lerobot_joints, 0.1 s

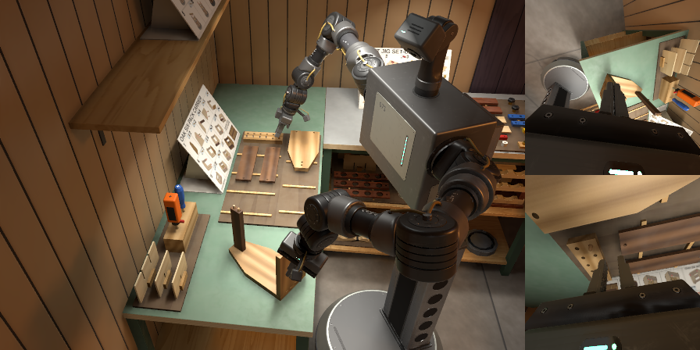R joints 63 101 -119 102 -13 -11 -74, 256 -680 92, 35 -13 -93, 36 93 1, 20. L joints 115 41 -120 122 -54 0 30, 499 223 307, 20 -23 -95, 63 -72 31, 0. Torso joints 909. Base. Camera 745 919 1264, -19 -74 -65, -96 27 -3
{"right_j1.pos": 63.0, "right_j2.pos": 100.7, "right_j3.pos": -119.2, "right_j4.pos": 101.9, "right_j5.pos": -12.8, "right_j6.pos": -11.0, "right_j7.pos": -74.4, "right_grip.pos": 18, "left_j1.pos": 114.7, "left_j2.pos": 41.4, "left_j3.pos": -120.2, "left_j4.pos": 121.8, "left_j5.pos": -53.6, "left_j6.pos": 0.0, "left_j7.pos": 29.6, "left_grip.pos": 0, "t1.pos": 908.8, "forward.pos": 0.0, "left.pos": 0.0, "turn_left.pos": 0.0}

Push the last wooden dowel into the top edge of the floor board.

{"right_j1.pos": 61.1, "right_j2.pos": 98.3, "right_j3.pos": -123.0, "right_j4.pos": 94.9, "right_j5.pos": -7.4, "right_j6.pos": -6.9, "right_j7.pos": -72.8, "right_grip.pos": 18, "left_j1.pos": 114.7, "left_j2.pos": 41.4, "left_j3.pos": -120.3, "left_j4.pos": 121.7, "left_j5.pos": -53.6, "left_j6.pos": 0.0, "left_j7.pos": 29.5, "left_grip.pos": 5, "t1.pos": 908.8, "forward.pos": 0.0, "left.pos": 0.0, "turn_left.pos": 0.0}
